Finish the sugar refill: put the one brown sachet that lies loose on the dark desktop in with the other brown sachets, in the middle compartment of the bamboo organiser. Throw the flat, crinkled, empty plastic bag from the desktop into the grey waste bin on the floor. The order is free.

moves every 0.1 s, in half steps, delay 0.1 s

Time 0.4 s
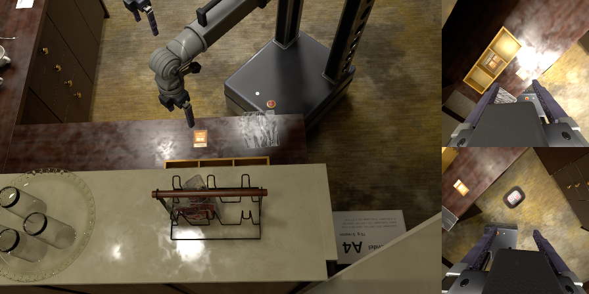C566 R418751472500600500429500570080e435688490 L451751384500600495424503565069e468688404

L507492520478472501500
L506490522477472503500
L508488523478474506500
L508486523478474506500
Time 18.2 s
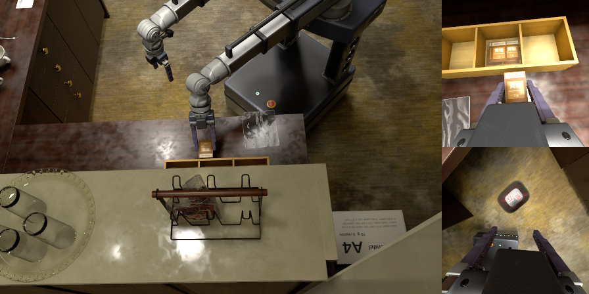C566 R418817472500600500429500570080e435755490 L462809384501586449400500497049e481755432

R502464501e500466500 L502468501e500466493
hold
L500498500
hold
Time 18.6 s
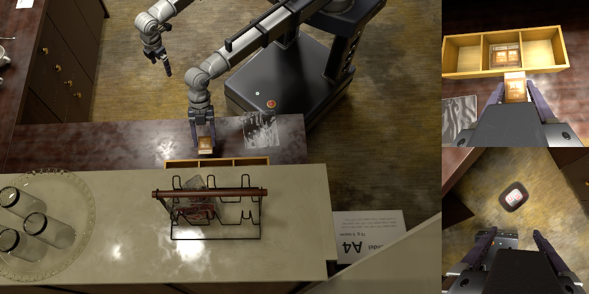C566 R418810472500600500429500570080e435748490 L462802384501587451400500497049e481748431

hold
hold
L510496471
L521496440
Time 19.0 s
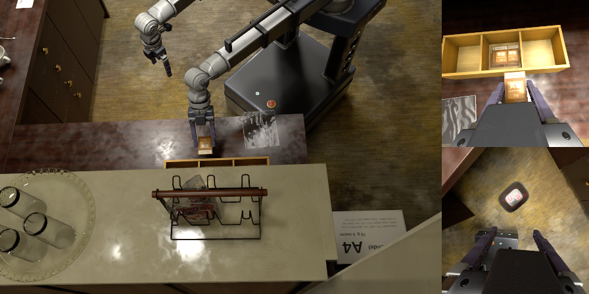C566 R418811472500600500429500570080e435748490 L462802383501587451400500497049e481748431

R500498500 L530498416500502500500
L532498408
L531496414
L526496432
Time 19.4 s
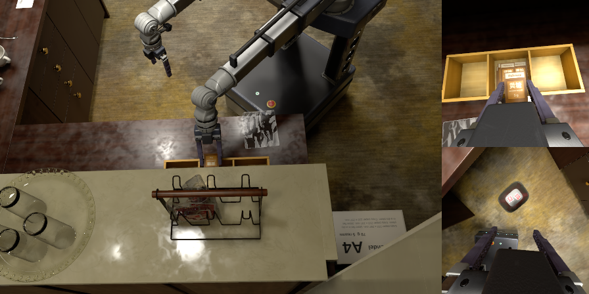C566 R418811472500600500429500570080e435748490 L469802363501587451400500498049e486748412

L515496458
L507496481
hold
hold
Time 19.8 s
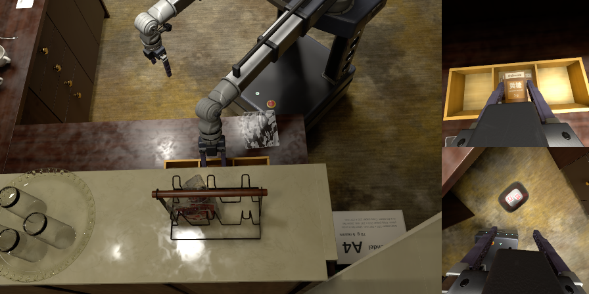C566 R418811472500600500429500570080e435748490 L471802357501587450400500498049e487748407

hold
R500502500 L499502502
R500516500e500518500 L502514501e501518503
R501532503e500534500 L502532501e502534501
R501546503e500542500 L500544500e501542498
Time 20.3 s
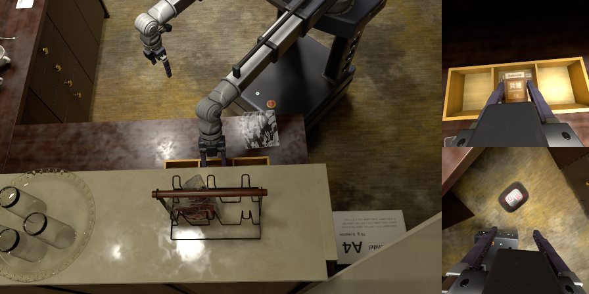C566 R418812472500600500429500570080e435749489 L471804357501587450400500498049e487749407

R500552500e500546500 L500550500e500546496
R500550500e500544500 L500548500e501544498
R502542501e500544500 L501540503e501544505
R502526501e500528500 L501522503e500528507
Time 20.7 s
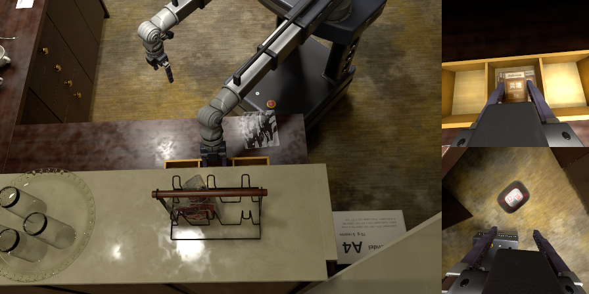C566 R418822472500600500429500570080e435759490 L471814357501587451400500498049e487759406

hold
L500496500
hold
hold
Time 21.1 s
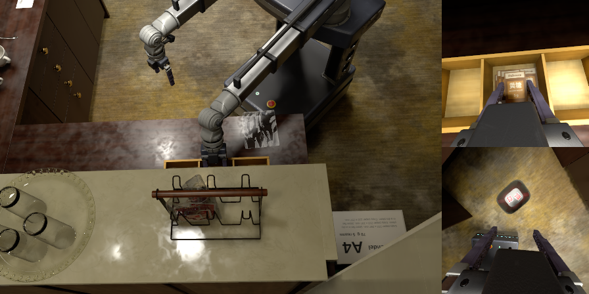C566 R418826472500600500429500570080e435763490 L471817357501587450400500498049e487763407

L502498501500500500509
hold
hold
hold
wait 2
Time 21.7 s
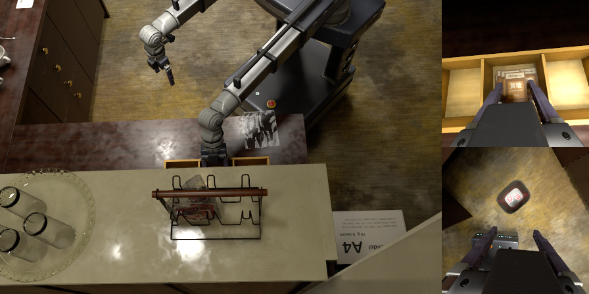C566 R418825472500600500429500570080e435763490 L471817357501587450400500498058e487763407

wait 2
R500494500 L500492500
R500482500e500484500 L500480500e501484503
R500464500e500468500 L500462500e501468503
R501450503e500458500 L501450503e501458505
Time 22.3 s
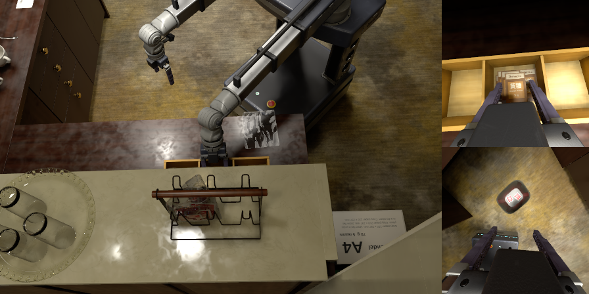C566 R418823472500600500429500570080e435761490 L471815357501587450400500498058e487761407

R501444503e500454500 L501444503e500454507
R502446501e500456500 L502446501500500500500e501456505
R500454500e500456500 L500456500e501456498
R500470500e500472500 L500472500e500472496
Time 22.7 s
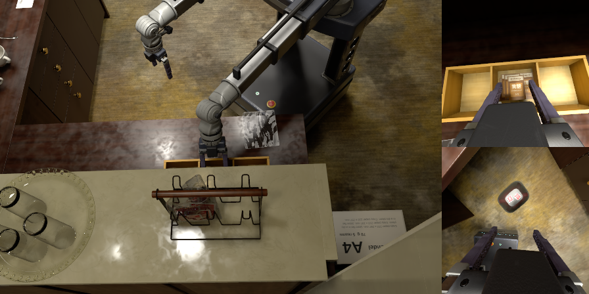C566 R418813472500600500429500570080e435751490 L471804357501586449400500498058e487751408

hold
hold
R524500491495506501500 L531498499500496500500
R550498478488514500500 L563498499500492500500
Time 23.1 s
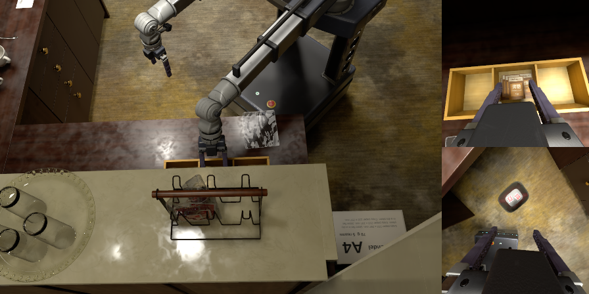C566 R418811471500600500429500571080e435748490 L472802357501587450400500498058e487748407

R570494471486518501500 L586496499500488500500
R577494466483520502500 L598496499500484500500
R583494465481522501500 L603498497500482500500
R583492465479522500500 L606498497500484500500
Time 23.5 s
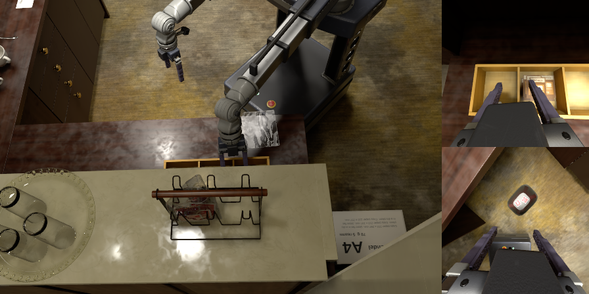C566 R433810465498599488440508579080e448748491 L491802356506587451401500488058e500748407

R583490465479522497500 L605498498500484500500
R583488465479522497500 L605498498500484500500
R581488464480520498500 L603496497500484500500
R580486465481520496500 L600496498498484499500
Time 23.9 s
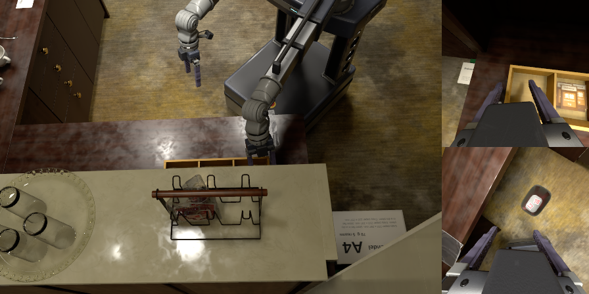C566 R451808457496596474454521586080e465748494 L514802355512587452403500476058e517748407

R581486464480520495500 L603498497498482499500
R581484464480520495500 L601498496500482500500
R580482465481520493500 L600498498501484498500
R580480465479518492500 L600498498501484498500
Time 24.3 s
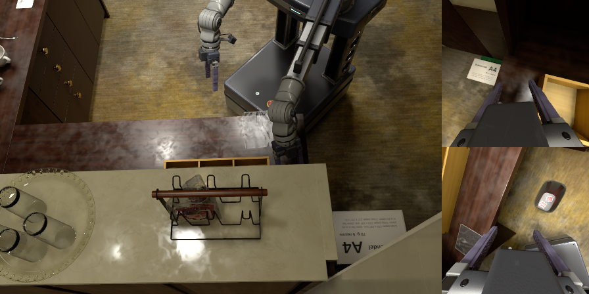C566 R469805448494592461468535588080e482748495 L536802354518587453407499464058e533748407

R580480465479518492500 L600498498500484500500
R580478465479518492500 L603498497500484500500
R580478465480518491500 L603496497498484499500
R578476464480518491500 L600496498499484497500
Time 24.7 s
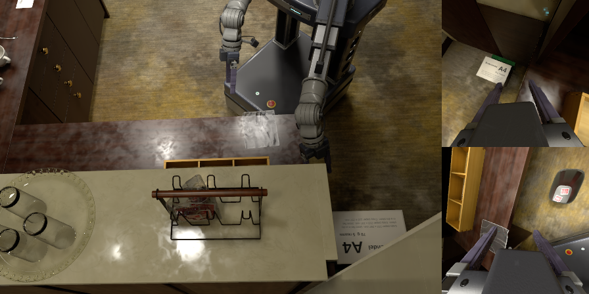C566 R489801440492585447485551585080e500748497 L562802354524587456413499451058e553748405

R578474464478518490500 L600498498501484498500
R577474466479516488500 L601498496500484500500
R577474466479516488500 L600498498500484500500
R575472467481516489500 L598496499498484499500
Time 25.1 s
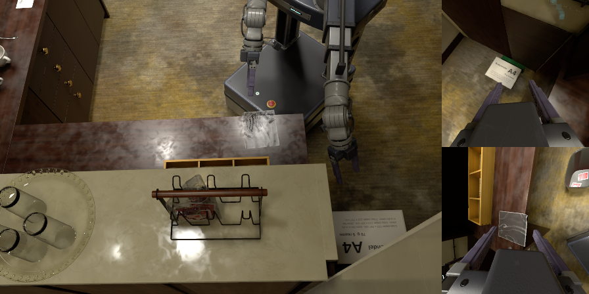C566 R506796432490576436500564577080e514748497 L584802353529587460419500441058e569748403

R568474470481514489500 L589496498499484497500
R555478476484510491500 L572496500501488498500
R533486487490506494500 L544498500500492500500
R513494494 L519496499
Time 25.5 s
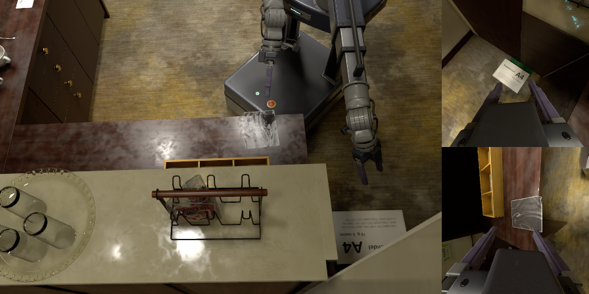C566 R518792427489570429509571569080e523748496 L599802352532587462424500435058e578748401

hold
hold
hold
R499502502 L499500502
R499512502e499514502 L499512502e498514499
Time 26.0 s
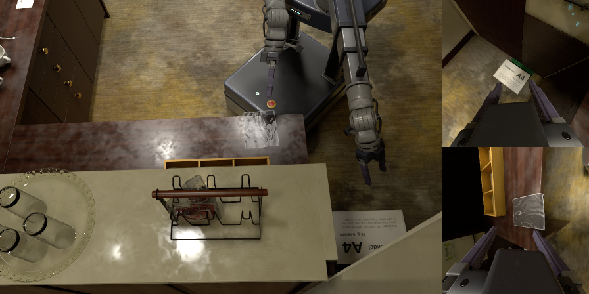C566 R519791426489570429510572569080e524748496 L600802352533587462425500434058e580748401

R499526502e499528502 L499526502e498528499
R497540501e498538499 L497540501e499538497
R497552501e499544495 L497550501e503544495
R499558502e500546493 L499556502e504546493
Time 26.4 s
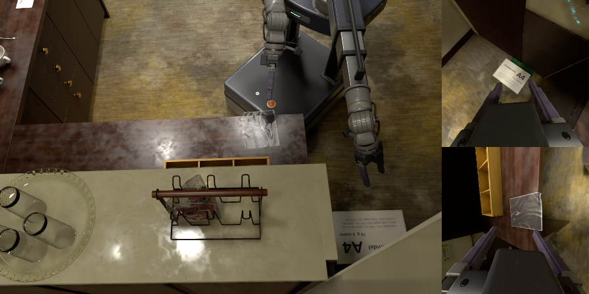C566 R519797426489569429510572569080e524753496 L600808352532587463425500434058e580753401

R499554502e499544495 L500554500e503544495
R499548502e500544500 L500548500e499544497
R499546502e500544500 L499548502e500544500
R500550500e501544498 L499550502e500544500
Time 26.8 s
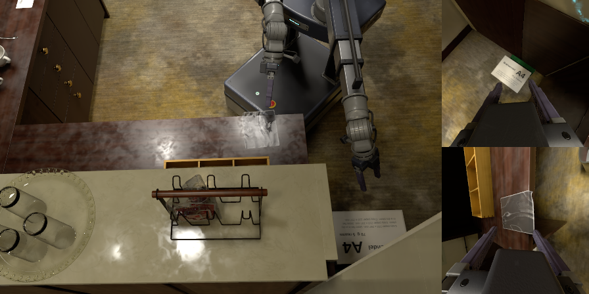C566 R518808426489571430510571570080e524763495 L600818352532588464425500434058e580763400

R500550500e499544497 L497550501e499544497
R499548502e498544499 L497548501e498544499
R499542502e499544502 L499544502e497544501
R497532501e500540504 L500532500e495540504
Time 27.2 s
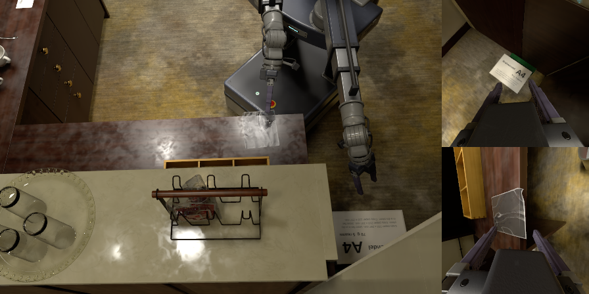C566 R519818426489571430510571570080e524773495 L600828352532588463425500434058e580773400

Re500520504 L500514500e496520502
R499502502 L499500502
hold
hold
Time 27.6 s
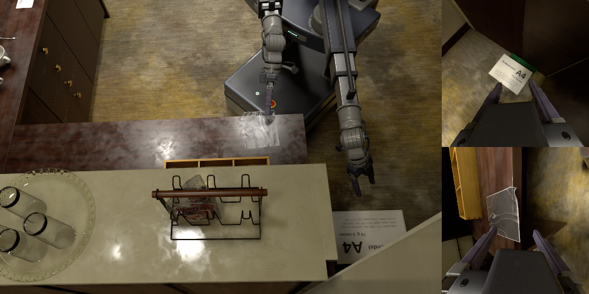C566 R518822426489569429510572569080e524778496 L600833352533587462425500434058e580778401

hold
R498498496
R498498492500500500460
R499500495500500500460
R498500499500500500460
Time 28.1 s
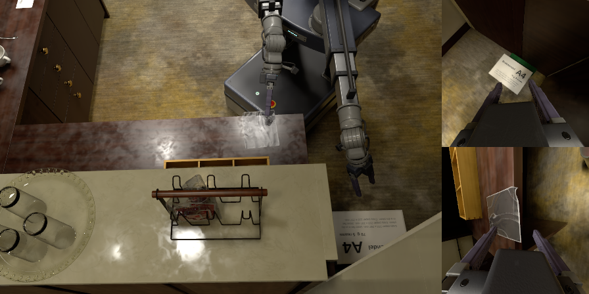C566 R518822425489569429510572569080e524778495 L600833352533587462425500434058e580778401

hold
R500498500498500499460
R500498500498500499460
R499498502500500500460
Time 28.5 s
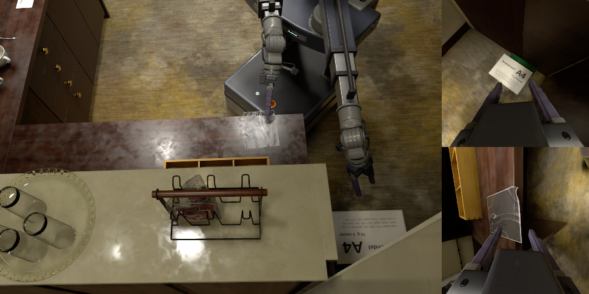C566 R518822425489570429510572569055e524778495 L600833352533587462425500434058e580778401

R497500501500500500460
R497498501500500500461
R499498502
hold
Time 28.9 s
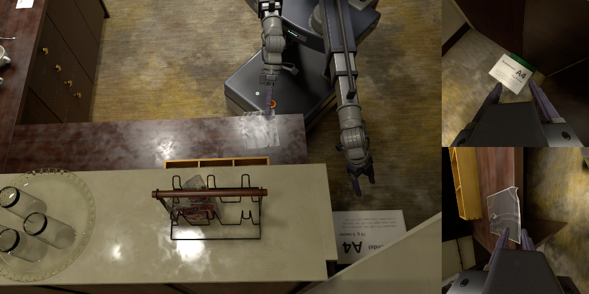C566 R518822425489570429510572569021e524778495 L600833352533587462425500434058e580778401

hold
hold
hold
hold
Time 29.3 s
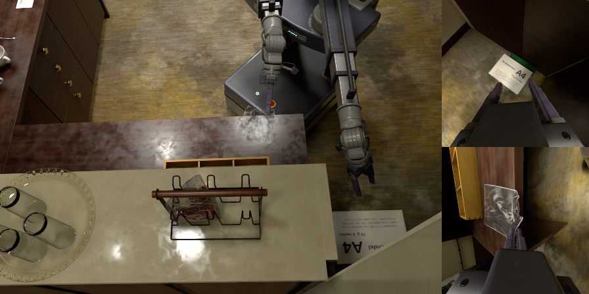C566 R518822425489569429510572569002e524778495 L600833352533587462425500434058e580778401

hold
hold
hold
R497498501
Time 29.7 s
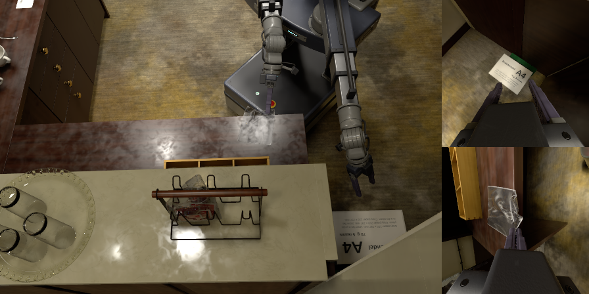C566 R518822425489570429510572569002e524778495 L600833352533587462425500434058e580778401

hold
hold
hold
R468494503496500502500
R435490504496502507500
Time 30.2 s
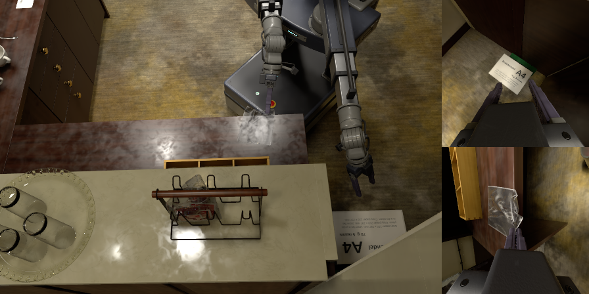C566 R516822425489569428510572568002e522778495 L600833352533587462425500434058e580778401

R411488506495502509500
R381486510495504513500
R370488517495506513500
R391488518496504514500
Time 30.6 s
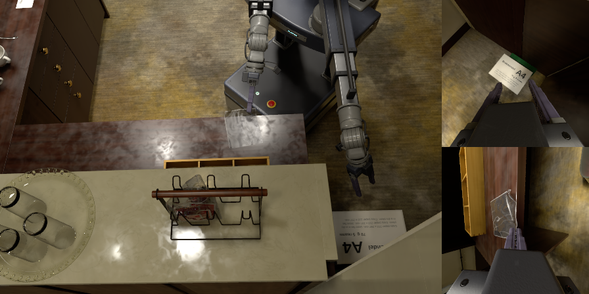C566 R495820427482566427505575566002e510778498 L600833352533587462425500434058e580778401

R389490524498504515500
R393494529501504514500
R388496534504506516500
R390500538505504515500
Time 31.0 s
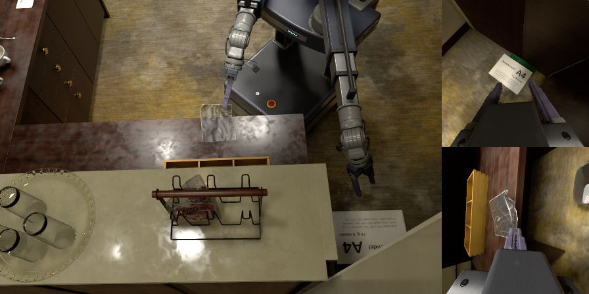C566 R476818432475564427499575566002e500778501 L600833352532587462425500434058e580778401

R399504543508506514500
R402510550511506513500
R406514554516506512500
R408520560520506509500
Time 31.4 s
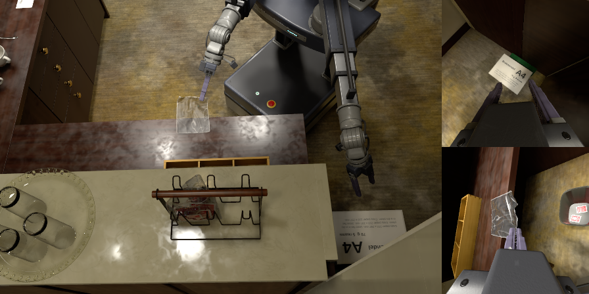C566 R453820442466566433495570572002e487778505 L600833352533587462425500434058e580778401

R414524561522504506500
R416530565526504503500
R420534567528504500500
R422536568530502496500
